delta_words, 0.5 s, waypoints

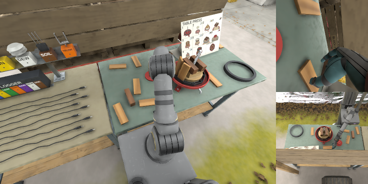R 181 583 701, 49 85 19, -38 1 93, 34, tips 13 7 104, 12 71 106, 5 37 62. Base. Camera 638, 0 82 57, 100 0 0

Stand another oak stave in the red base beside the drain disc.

R down 12 near 1 tipaway 0 open 4t500497500i500503500m500500500 B500500500
